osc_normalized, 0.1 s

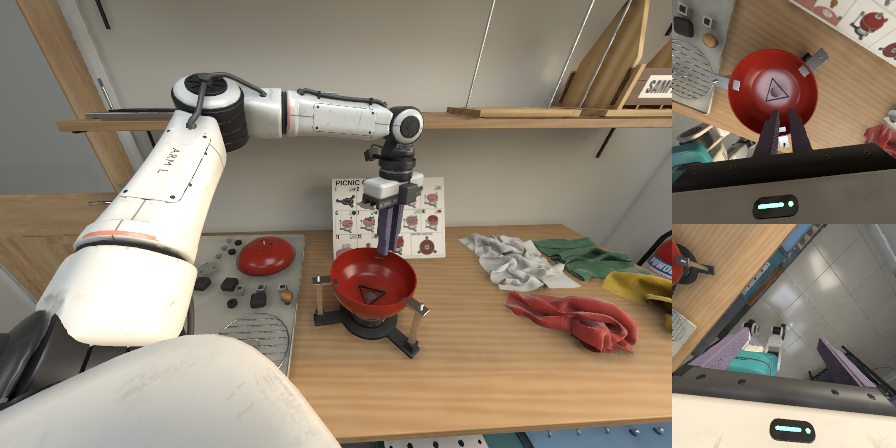R 336 -161 1258, 0 0 -100, 0 -100 0, 128. L 492 318 1078, -2 -4 -100, 100 -6 -1, 18. Base. Head 50 30. Camera 128 69 1383, 56 66 -50, 77 -64 0

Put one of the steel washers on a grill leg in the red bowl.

[0.000, 0.000, 0.000, 0.000, 0.000, 0.000, -1.00, -0.003, 0.030, 0.016, 0.011, -0.009, -0.001, 0.72, 0.000, 0.000, 0.000, 0.000, 0.000]
